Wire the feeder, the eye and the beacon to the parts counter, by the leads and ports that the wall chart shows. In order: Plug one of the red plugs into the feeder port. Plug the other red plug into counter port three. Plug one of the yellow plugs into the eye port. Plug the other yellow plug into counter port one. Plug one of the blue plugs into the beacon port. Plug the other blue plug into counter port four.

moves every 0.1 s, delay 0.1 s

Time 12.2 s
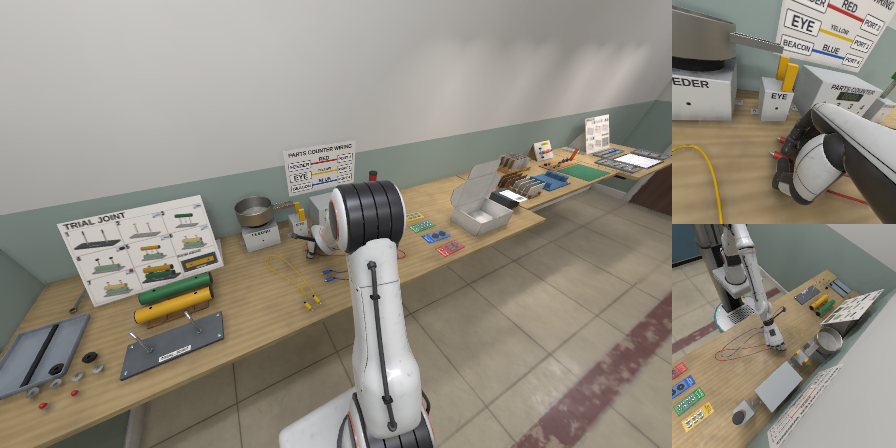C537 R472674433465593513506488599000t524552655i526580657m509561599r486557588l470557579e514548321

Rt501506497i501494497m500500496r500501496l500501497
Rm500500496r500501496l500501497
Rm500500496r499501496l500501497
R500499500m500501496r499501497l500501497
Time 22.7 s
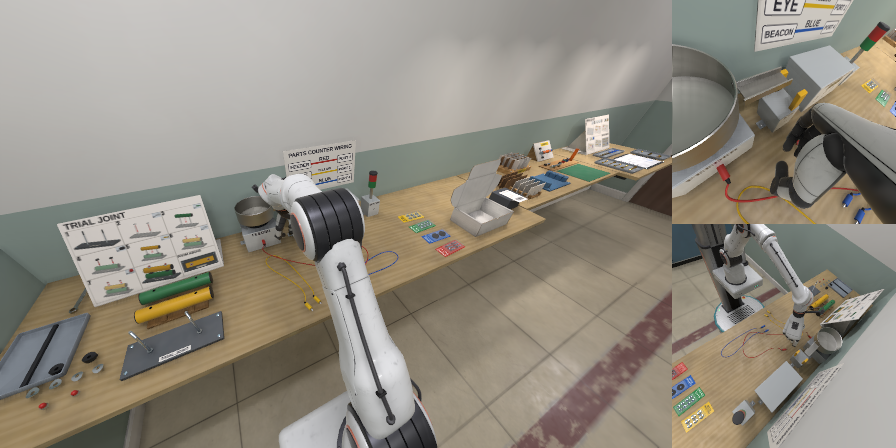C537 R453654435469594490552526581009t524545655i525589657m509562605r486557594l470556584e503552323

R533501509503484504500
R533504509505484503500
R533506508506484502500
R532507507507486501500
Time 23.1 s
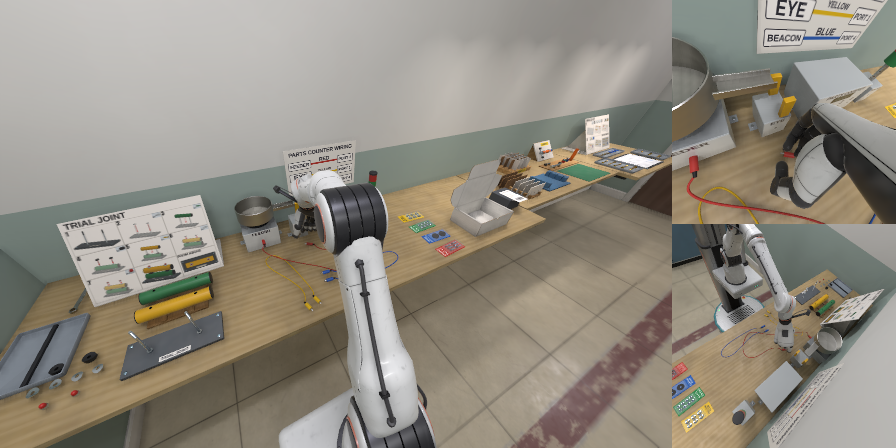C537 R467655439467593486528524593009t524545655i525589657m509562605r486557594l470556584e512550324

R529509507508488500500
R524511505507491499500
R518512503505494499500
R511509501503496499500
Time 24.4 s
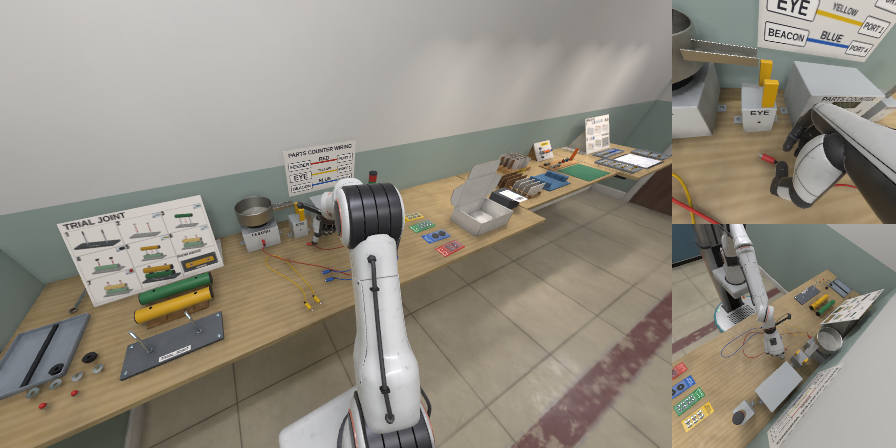C537 R477666443467594491510512599009t524545655i525589657m509562605r486557594l470556584e516552327

R490516500501501504500
R493513500
R496512500
R497512500
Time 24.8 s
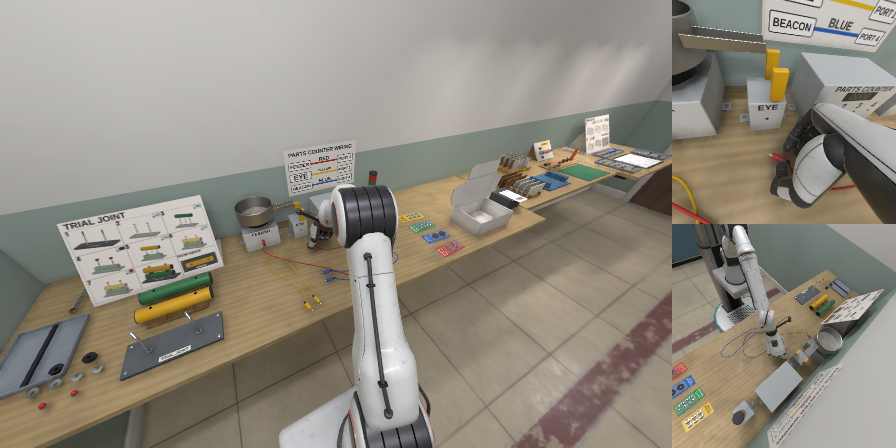C537 R473673443464593492510512599009t524545655i525589657m509562605r486557594l470556584e514555331

R498506500
hold
R500502498
Rt500503500i500498501
Rt500505500i500496501
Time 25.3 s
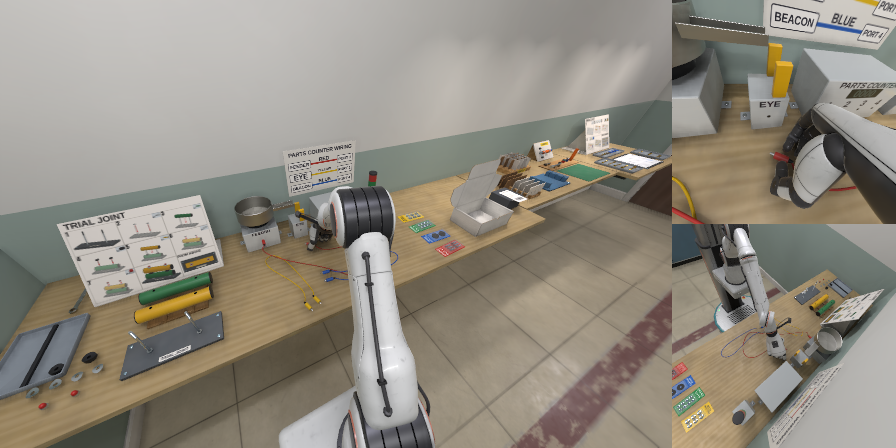C537 R473675444464593493510511599008t524545655i525587656m509562605r486557594l470556584e514555331

hold
Rt500504500i500496501
Rt500503500i500496501
Rt500498500i500495501
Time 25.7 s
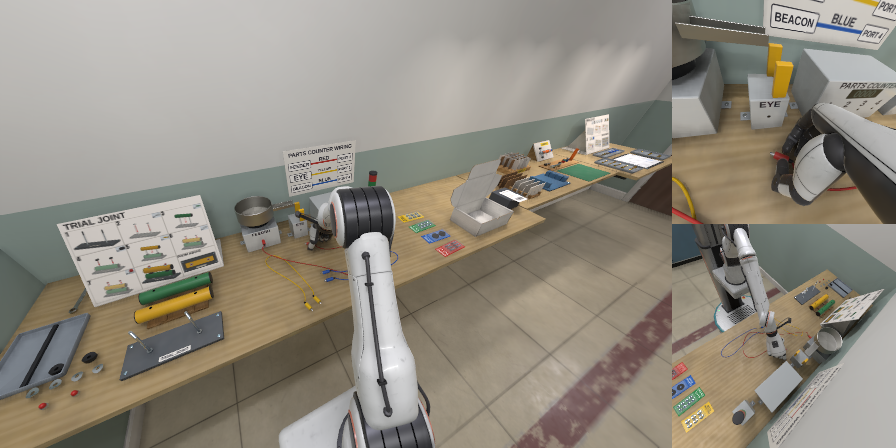C537 R473675444464593493510511599001t524550655i525583657m509562605r486557594l470556584e514555331

Ri501495500
Rt500502499i500498499
Rt501508497i501496497m500500497r500501497l500500497
R500501498t501513495i501492495m500500495r500500496l501500496
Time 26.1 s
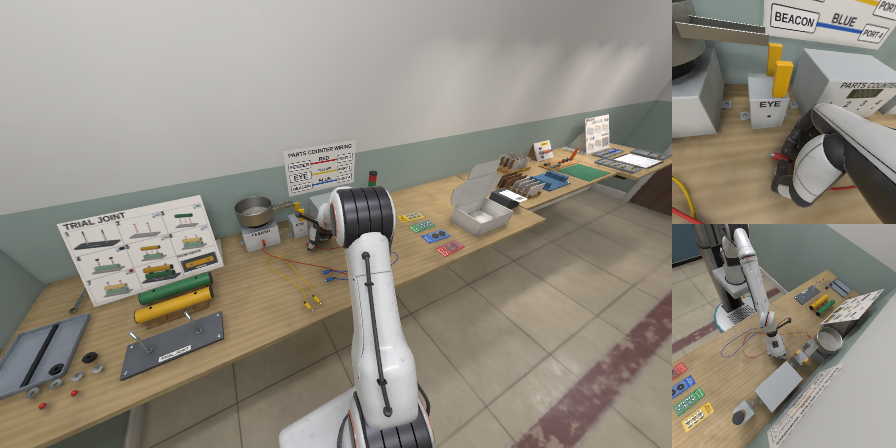C537 R473675444464593493510512599000t524549655i526579656m509562605r486557594l470556584e514555331

Ri502491495r500500496l501501496
Rt502511495i502490495m500500495r500500496l501501496
Rm500500496r500500496
Rt501511495m500500496r500501496l500501497
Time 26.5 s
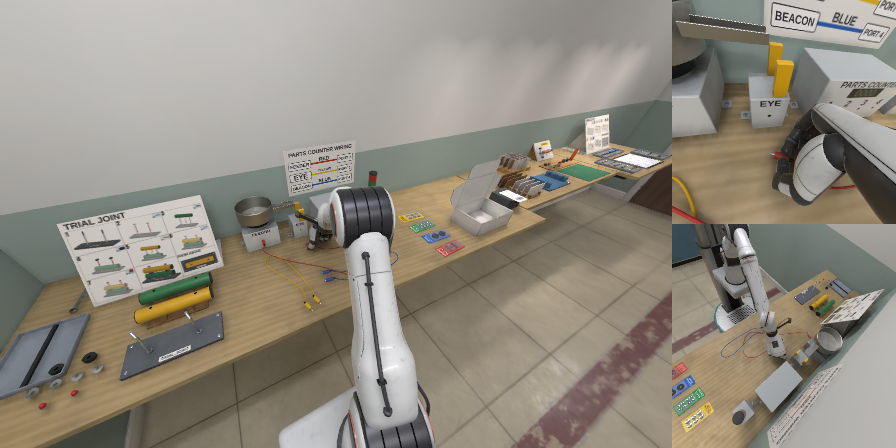C537 R473675444464593493510512599000t525552654i526579656m509562599r486557588l470557579e514555331

Rm500500496r500501496l500501497
R501499499m500500496r499501496l500501497
R501492499m500500496r499501496l500501497
R502484500500501501500t501509496i501491496m500500496r500501496l500501497
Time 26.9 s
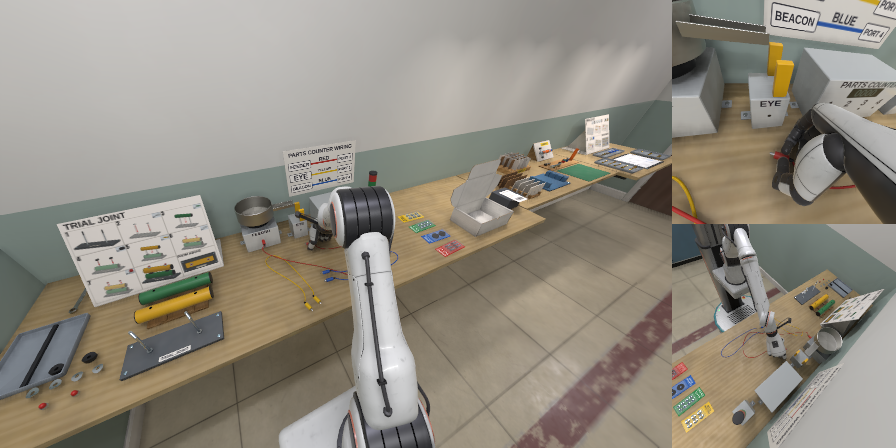C537 R473675443464593492510512599000t524552654i526579656m509562593r486558583l470558575e514555331

R508476502500504501500t501505498i501495498m500501497
R516474504499507501500t501504498i501496498m500502497r500502498l500501498
R524475507498512501500t501505498i501495498
R529478509497515500500t501506497i501494497r499502499
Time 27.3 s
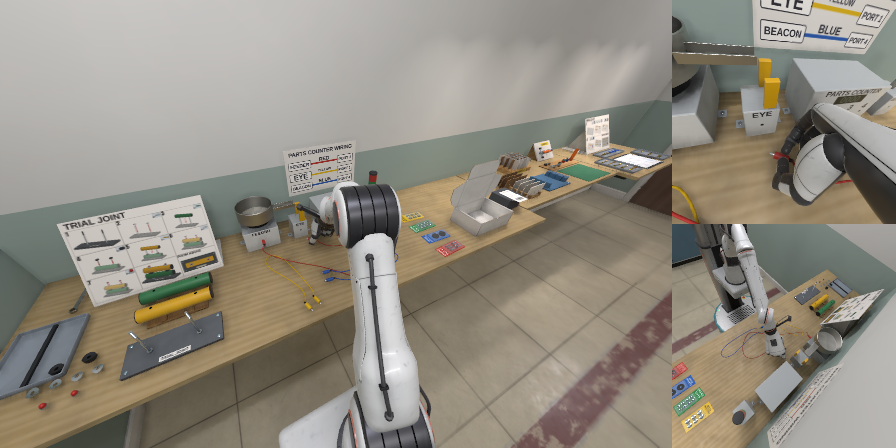C537 R478665445461592495518513597000t524552654i526579656m509564589r486560580l469560572e517551327

R532483509497517499500t501508497i501493497
R532488509497518498500t501509496i501492496
R530492509497517498500t501510496i501491495
R530494509498518497500t501511495i502490494
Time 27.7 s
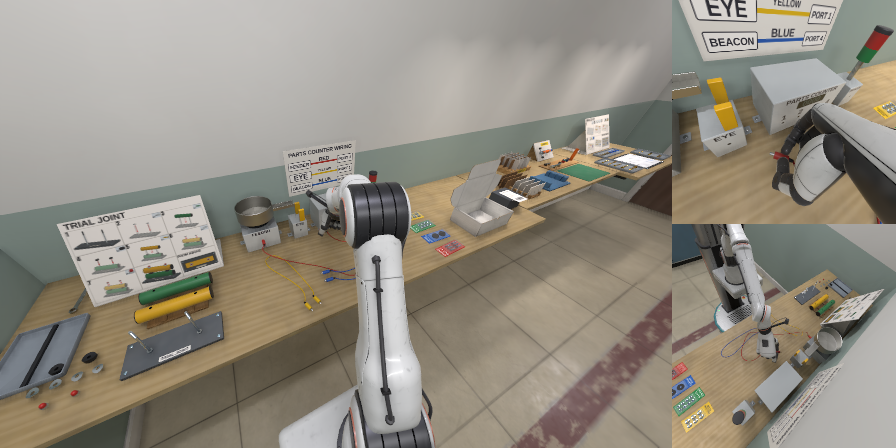C537 R491658450461592501543517589000t524552654i526579656m509564589r486561579l469560572e519550326

R530496509499518496500
R527498509501518496500t501512495i502489494
R526501510502518495500
R525502512503517495500
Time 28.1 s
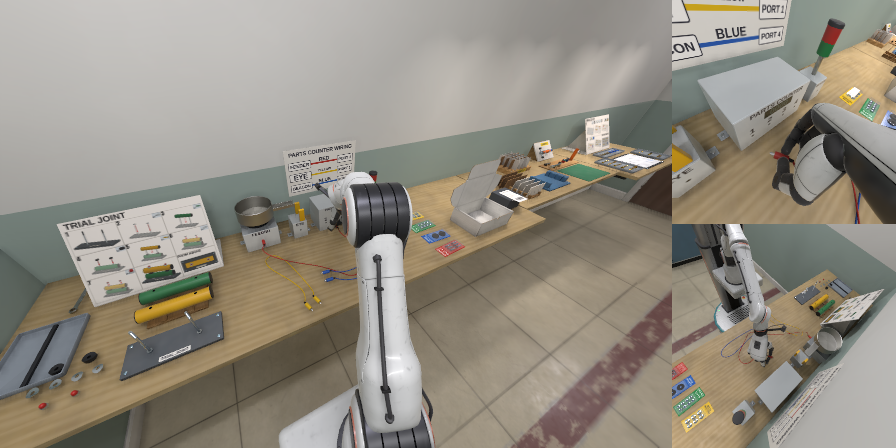C537 R504657455466593511566516574000t524552654i526579656m509564589r486561579l469560572e519551327

R524504514504517495500
R523507514504517494500
R519510516505515494500
R514511517506513495500
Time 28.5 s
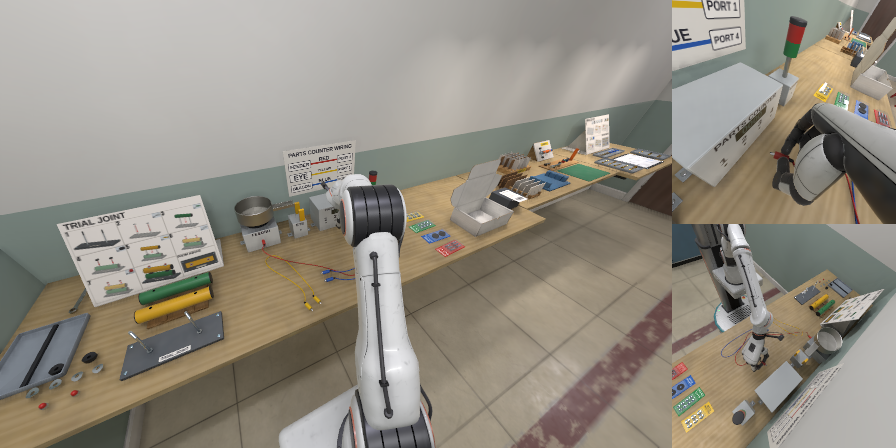C537 R515659462476594523583508556000t524552655i526579656m509564589r486561579l469560572e517556332

R509512516505509496500
R504511513504506497500
R502507508
hold
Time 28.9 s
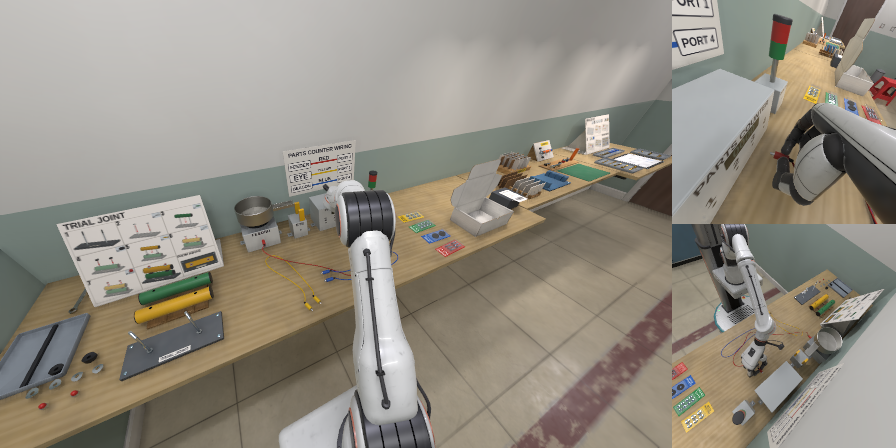C537 R519665469483593531589501546000t524552655i526579656m509564589r486561579l469560572e516562338

Rt501508497i502492496
Rt501505498i501494498
hold
hold
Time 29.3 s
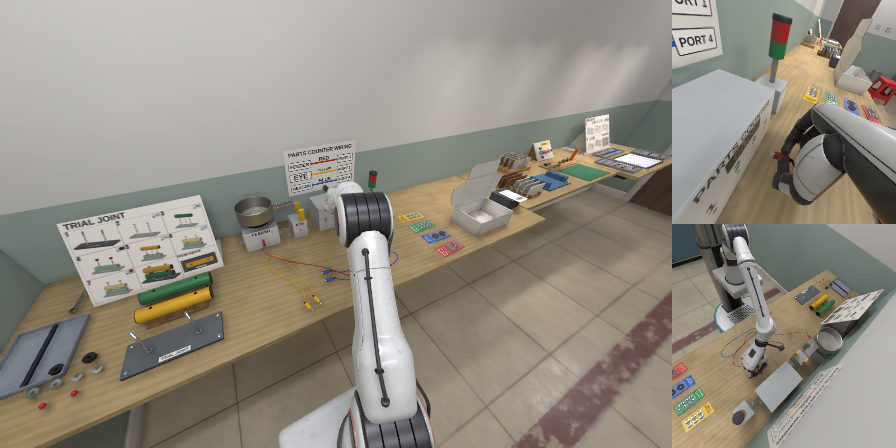C537 R519665469484593532589500545000t524552655i526579657m509564589r486561579l469560572e516562338

R497500504500502500500
R494500510500504500500
R492500513500504500500i501494496
R494499511500503500500t501507497i502493496
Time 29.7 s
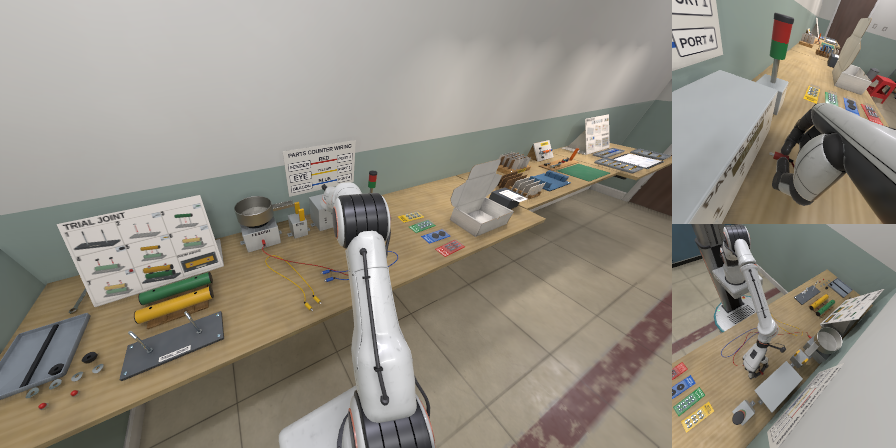C537 R517665472484593532590500543000t524552655i526579657m509564589r486561579l469560572e514564340

R495499508501502500500t501508496i502492495l501500501
R496499507t501510496i502491495
R496499506t501506498i501494497
R497499505t501505498
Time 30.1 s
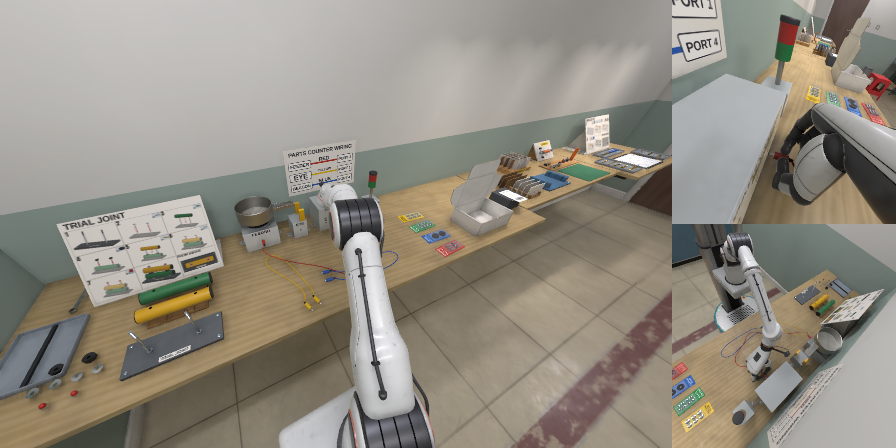C537 R515665477486593533592500540000t524552655i527579657m509564589r486561579l469560572e513569344

R498499503
Rt501506497
Rt501508497i501492496
Rt502509496i501491495
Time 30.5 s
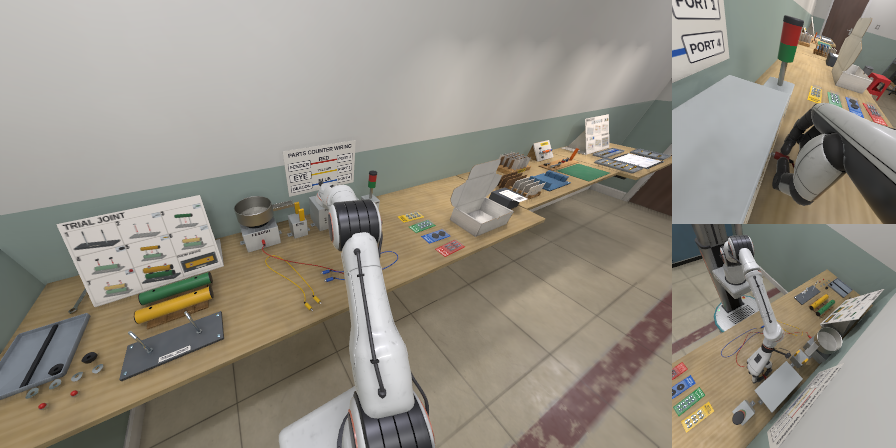C537 R514665478486593533592500539000t524552655i527579657m509564589r486561579l469560572e512570344

Rt502510495i501490494
Rt502511495i502489494
Rt503513494i503487493m500500501
Rt504520490i504481489
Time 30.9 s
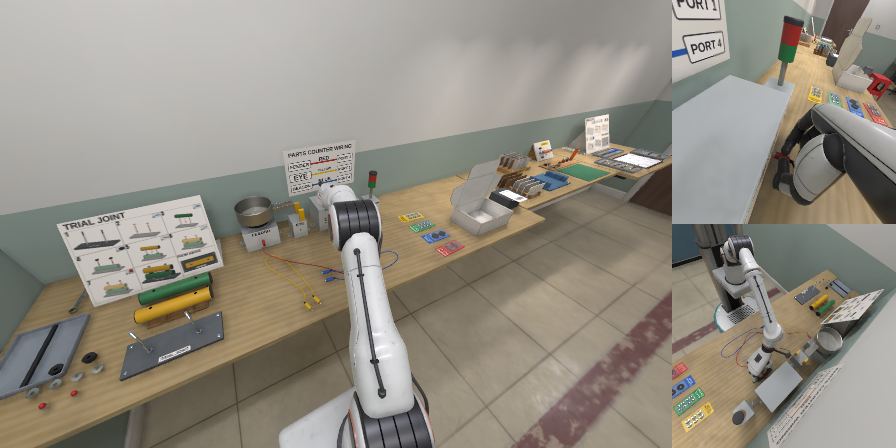C537 R514665478486593533592500540000t524552655i526579657m509564589r486561579l469560572e512570344

Rt504521489i504479487
Rt504522488
hold
R497498505
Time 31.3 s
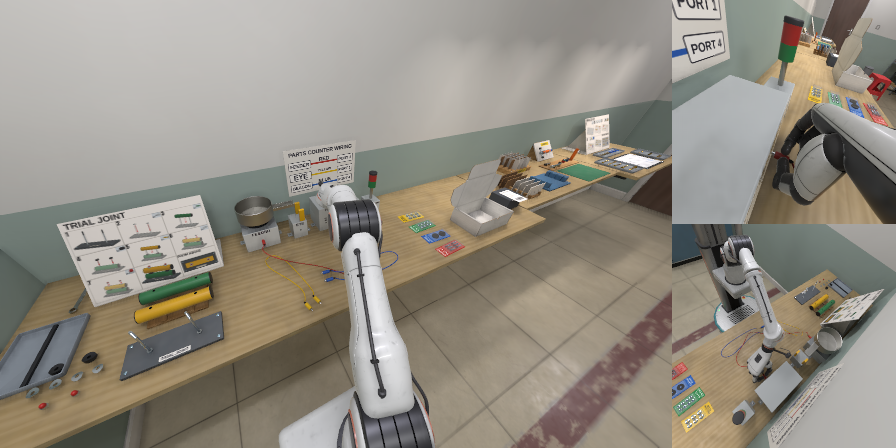C537 R514665478485593533592500540000t524552655i526579657m509564589r486561579l469560572e512570344

R493497510
R492496510
R494496507
hold
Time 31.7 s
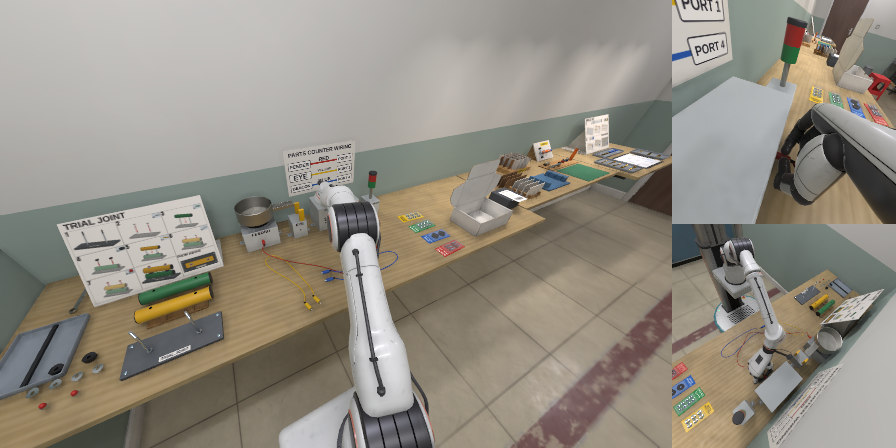C537 R513665480486593533592500539000t522553654i526579657m509564589r486561579l469560572e511572346

hold
R499498499
R501498496
R501499496
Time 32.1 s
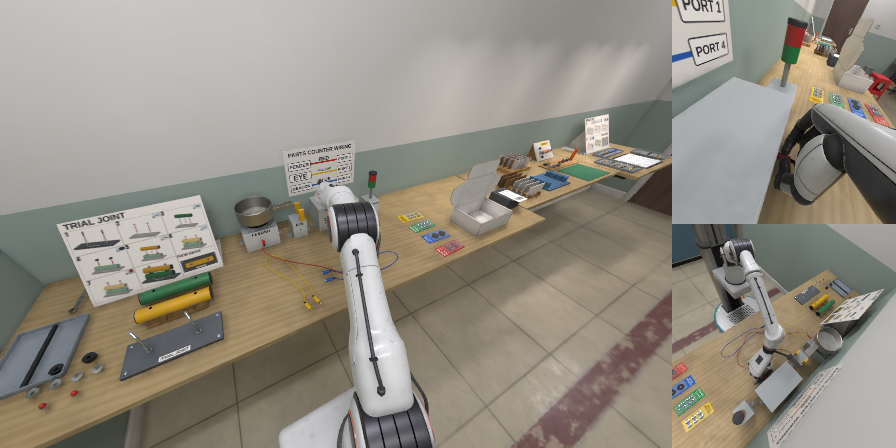C537 R513665480485593533592500540000t522553655i526579657m509564589r486561579l469560572e512571345

hold
R500498497
hold
hold
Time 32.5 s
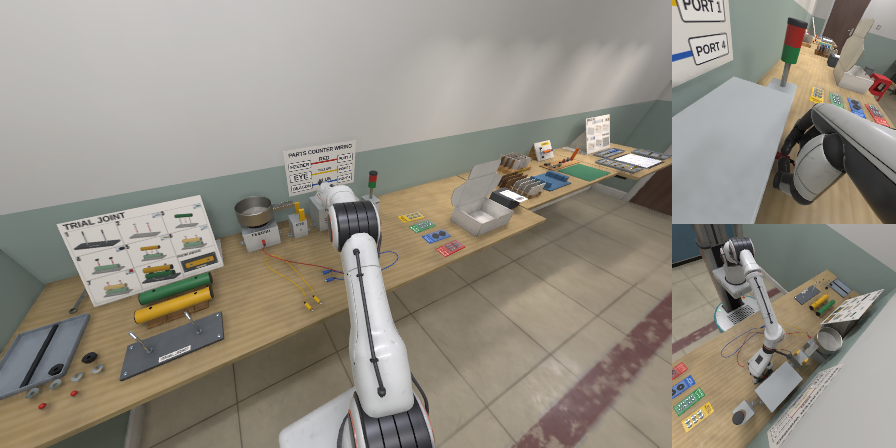C537 R514665479485593533592500540000t523553655i526579657m509564589r486561579l469560572e512571345

Rt502512495i502489494
Rt499500500i500499500l500500501
Rt500499500i500501500l500500501
Rt500498500i500502500l501500500
Rt500497499i500502499l501500500
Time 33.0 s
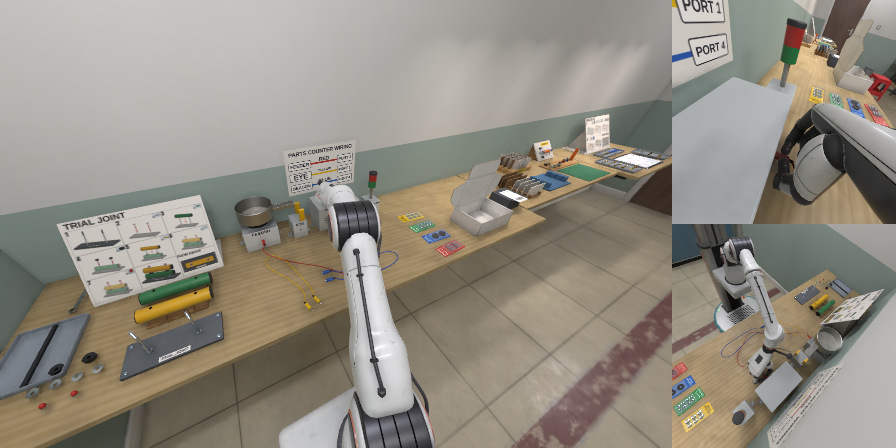C537 R514665479485593533592500540000t523552655i526581658m509564589r485561579l468560573e512571345

Rt500497500i500503500
Rt501494500i499508500m500499506r500497504l501497503
Ri499507500m500499508r501496505l500499505
Rt501497500i499504499m500500508r500498509l500499506
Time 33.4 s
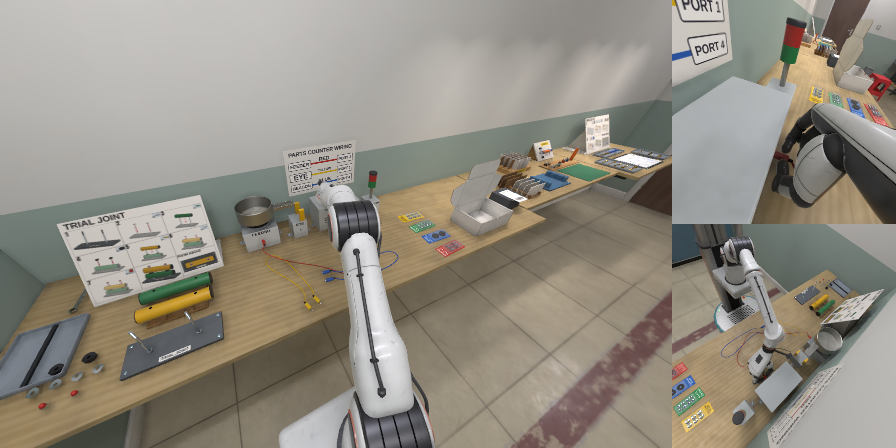C537 R514665479485593533592500540008t524546655i525588657m509563595r486558583l469558575e512571345

Rm500500508r500499506l500499503
Ri500499500m500499507l502497505
Rr500500503l502497505
R501495498r500500503
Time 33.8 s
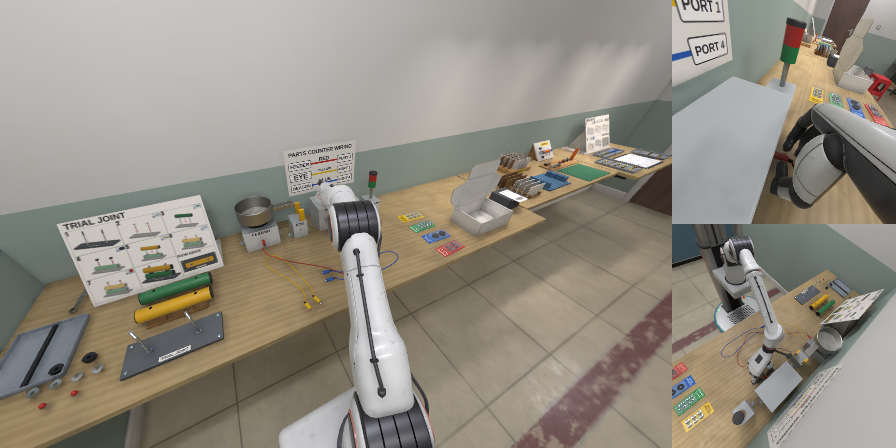C537 R514665479485593533592500540009t524545655i525588657m509562604r486557590l470555582e512571345

R502487495m500500502r500500503l500500502
R502483491499498499500r500500503l500501502
R501485486499495497500
R498489482500491495500
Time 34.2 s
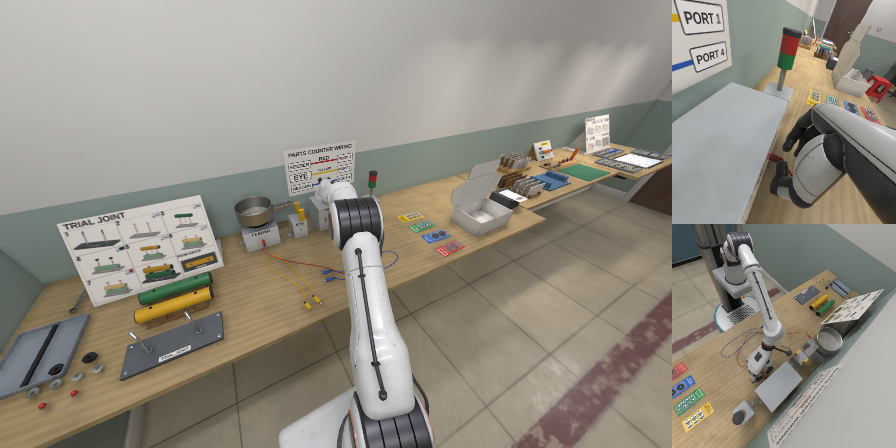C537 R514660476486594532591499542009t524545655i525588657m509562605r486557593l470555584e513568342

R495491479500487494500
R494493478499485493500
R494494477499484493500
R493495476499484494500
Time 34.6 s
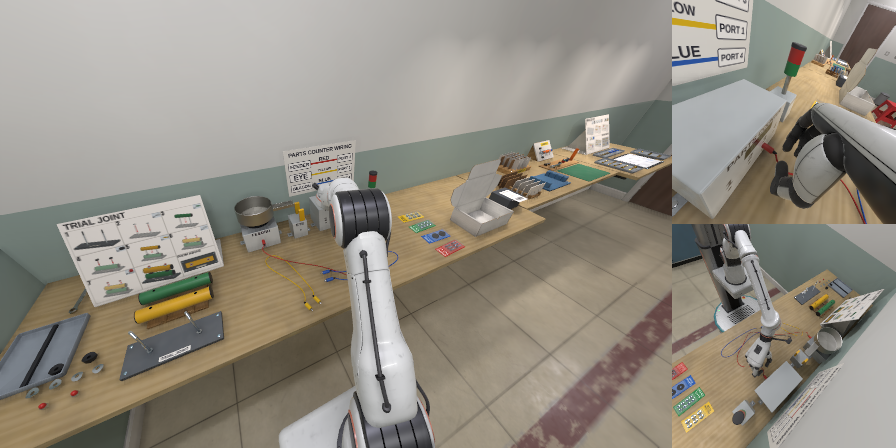C537 R512657467489595530580491559009t524545655i525588657m509562605r486557594l470556585e514558334

R493495477500484495500
R492496477500483495500
R492497477500483495500
R492497477499483496500
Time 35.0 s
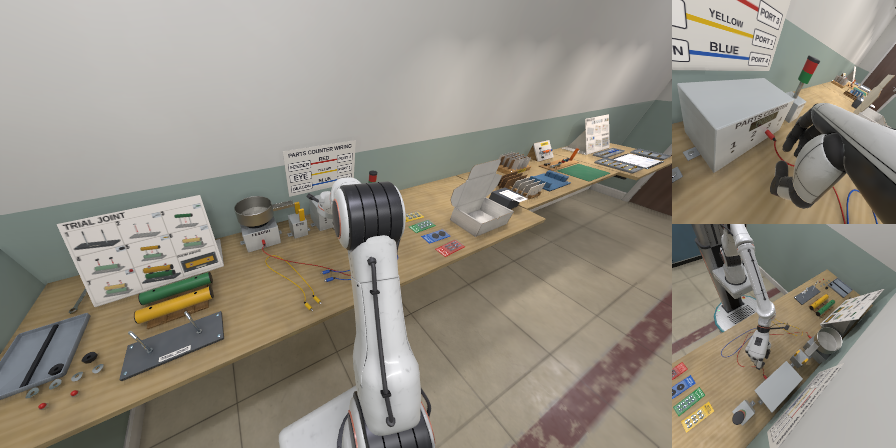C537 R508655456491596527558483579009t524545655i525588657m509562605r486557594l470556585e516548322

R492497477499483496500
R493497478500483496500
R492498477500482497500
R491498477499483497500
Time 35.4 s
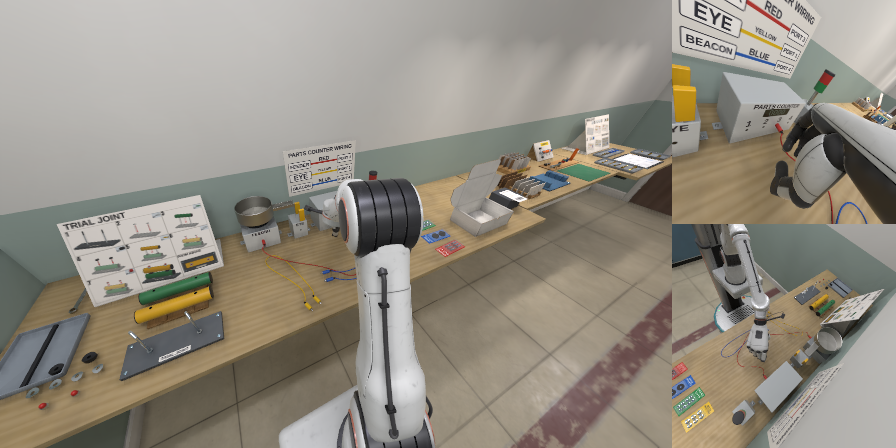C537 R505654446491597524534480592009t524545655i525588657m509562605r486557594l470556585e519543313

R491498477499483497500
R492498477499482497500
R492499477499483498500
R492499480500484498500
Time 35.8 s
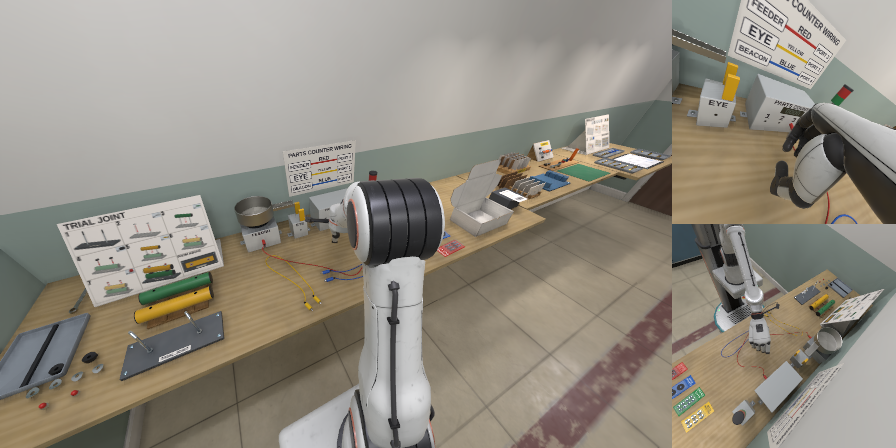C537 R501653436490597521507480598009t524545655i525588657m509562605r486557594l470556585e521539306

R493500482500486498500
R494501484499488499500
R493502482498487499500
R492501480498484498500
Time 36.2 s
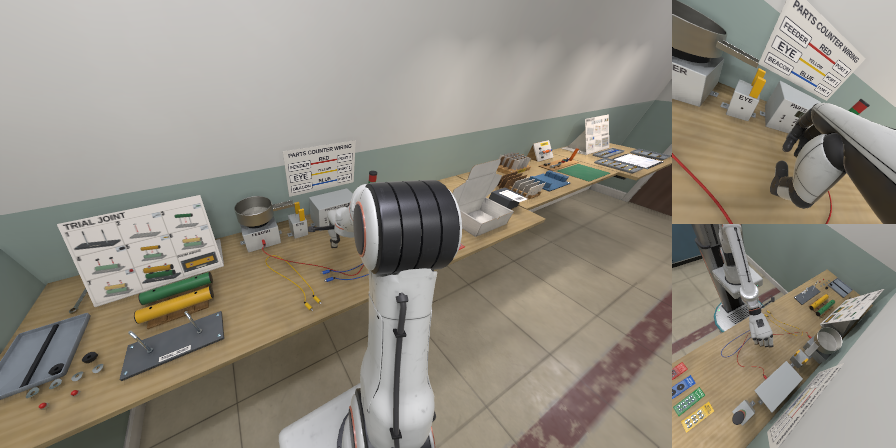C537 R498653429490598520489479597009t524545655i525588657m509562605r486557594l470556585e522538302

R492501478498483497500
R491500479498483497500
R491500480498483498500
R491501480498482498500
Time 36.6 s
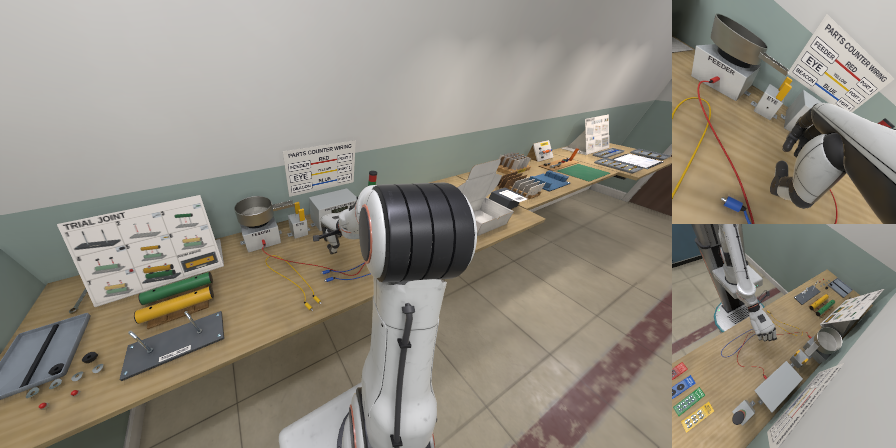C537 R493653419491599514460483590009t524545655i525588657m509562605r486557594l470556585e524537298

R491500481498483497500
R491499481497483497500
R491499482497483497500
R492500483497483497500
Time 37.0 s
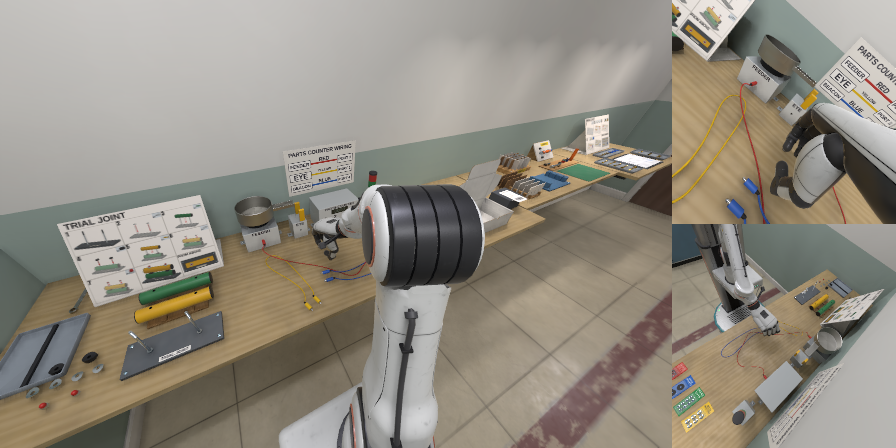C537 R490654410493599509437489577009t524545655i525588657m509562605r486557594l470556585e524536296

R491500483497483497500
R491500483497483497500
R491500484497483497500
R492500484497484496500
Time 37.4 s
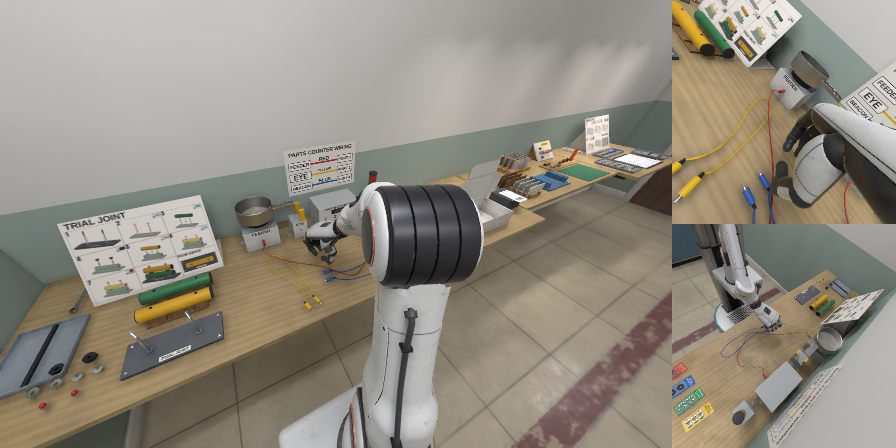C537 R486654401497600504419495558009t524545655i525588657m509562605r486557594l470556585e524536297

R492501485497484496500
R491501485497483496500
R491500485497483496500
R491500485497484496500
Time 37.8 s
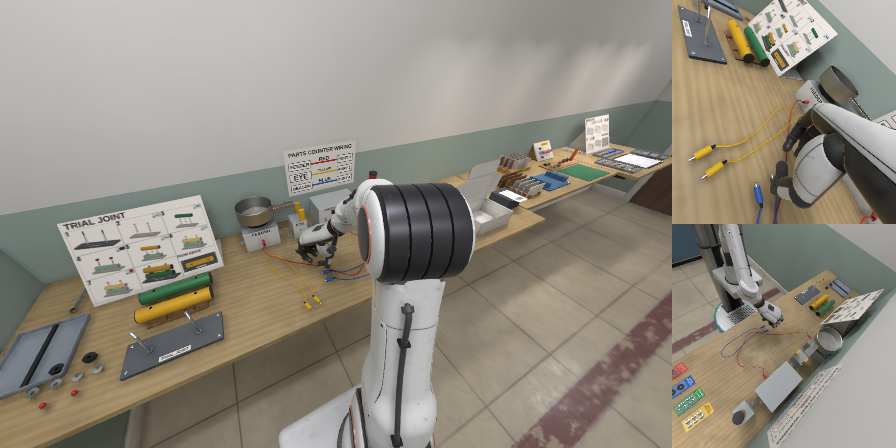C537 R483655394504600501407504536009t524545655i525588657m509562605r486557594l470556585e523537299

R492501486497484496500
R492502486497484496500
R492502486496484495500
R492501486496484495500
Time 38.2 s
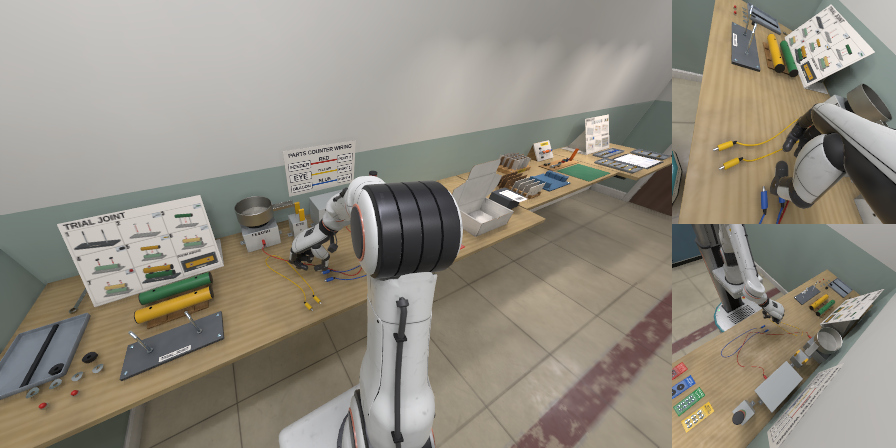C537 R480656388512599498401512511009t524545655i525588657m509562605r486557594l470556585e521538302

R492502486497485495500
R492502486497485495500
R492502487496484495500
R493502487496484495500
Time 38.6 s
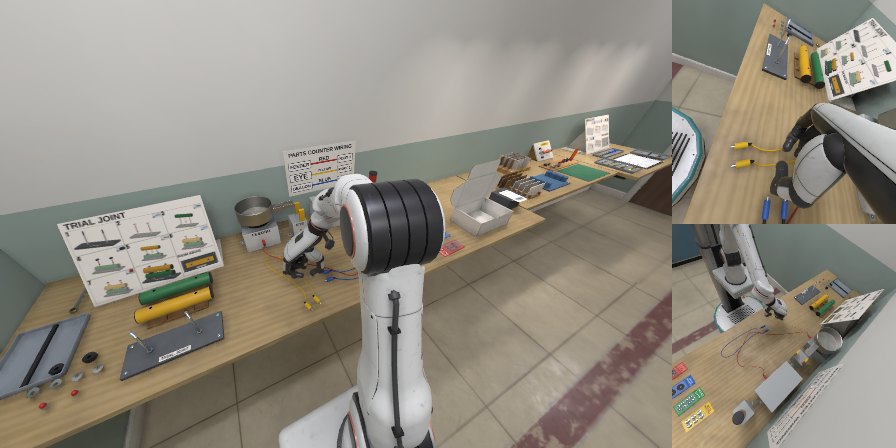C537 R477657382521598498403520486009t524545655i525588657m509562605r486557594l470556585e518539305

R493503486497485495500
R493503486496485495500
R493503487496485494500
R493503487496485494500
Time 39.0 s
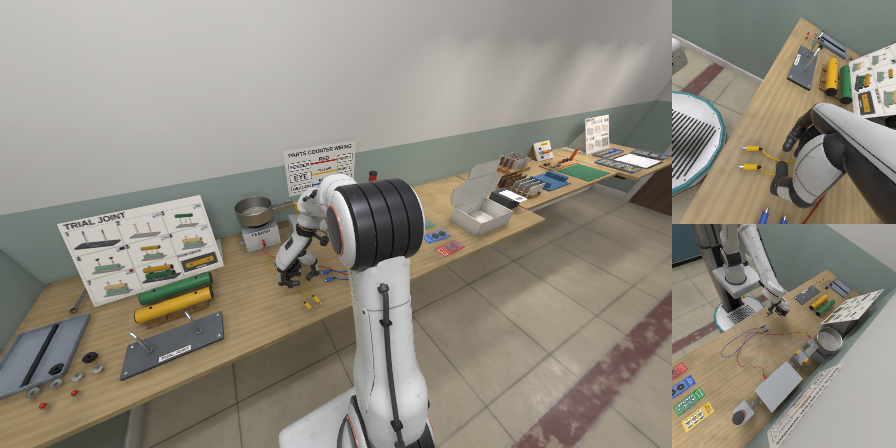C537 R474658376529596499411527463009t524545655i525588657m509562605r486557594l470556585e513541308

R494504487496485494500
R494504487497485494500
R494505488497487494500
R495505489497488495500
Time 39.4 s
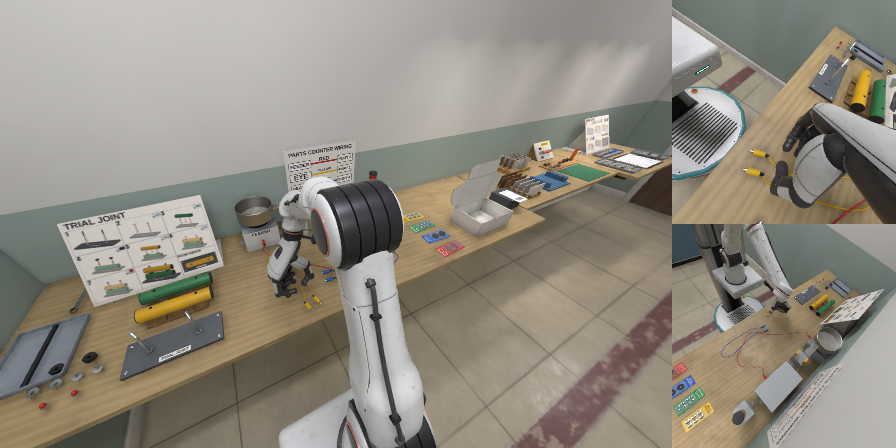C537 R472660371538592503425533443009t524545655i525588657m509562605r486557594l470556585e508543310

R497504491497491496500
R498503494497493497500
R499501496498496498500
hold
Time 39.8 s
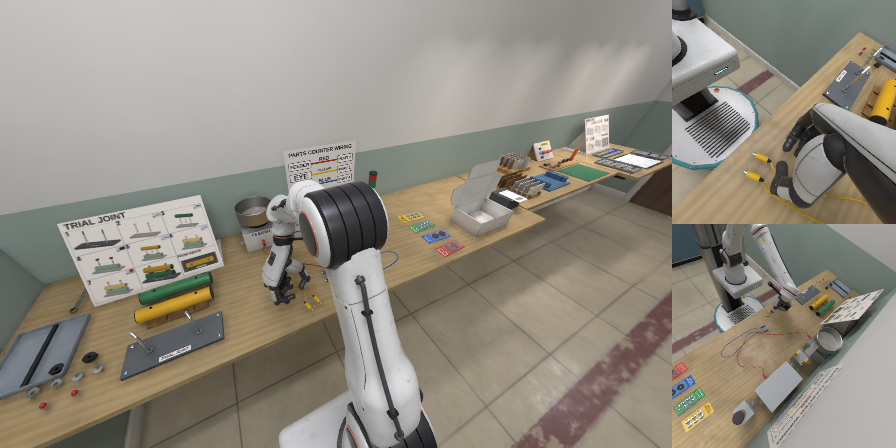C537 R471662368543590504434534433009t524545655i525588657m509562605r486557594l470556585e505545312

hold
hold
hold
R505506497499501499500
R511512495498502498500
